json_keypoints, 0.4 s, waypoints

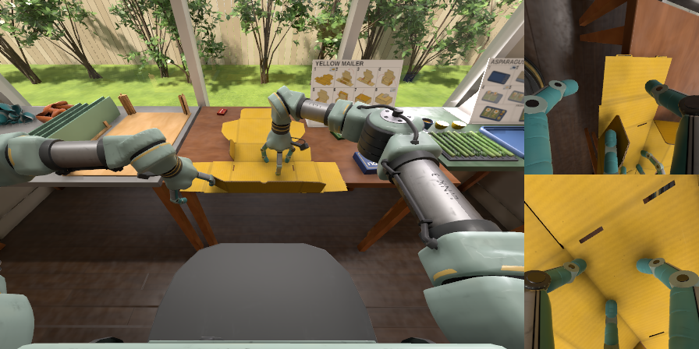R 603 -57 762, -1 1 -100, -50 87 1, 75, tips 0 -46 146, 39 23 147, -39 22 146. L 474 225 790, 42 0 -91, 75 57 34, 98, tips 0 57 147, 50 -29 147, -48 -29 147. Base. Head 0 46. Camera 101 2 1223, 69 0 -72, 0 -100 0
{"right": {"points": [604.3, -58.2, 882.4, 627.0, -98.4, 761.9, 579.8, -16.1, 762.9], "thumb": [0.0, -45.7, 146.5], "index": [39.5, 22.6, 146.6], "middle": [-39.3, 22.2, 146.4]}, "left": {"points": [423.9, 225.4, 899.5, 517.9, 258.6, 810.6, 430.1, 191.7, 770.4], "thumb": [0.0, 57.2, 146.6], "index": [49.7, -28.6, 146.7], "middle": [-47.5, -29.3, 146.9]}, "base": [0.0, 0.0, 0.000], "head": [0.001, 0.803]}

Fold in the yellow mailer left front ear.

{"right": {"points": [603.1, -58.6, 867.2, 627.5, -100.6, 747.3, 578.8, -17.0, 747.2], "thumb": [0.0, -45.6, 147.6], "index": [38.9, 22.2, 147.3], "middle": [-42.2, 25.3, 147.6]}, "left": {"points": [453.9, 172.7, 909.4, 554.8, 210.8, 823.8, 454.1, 133.5, 777.4], "thumb": [0.0, 65.5, 146.6], "index": [56.8, -32.9, 146.7], "middle": [-62.4, -34.7, 146.0]}, "base": [0.1, 0.0, 0.000]}
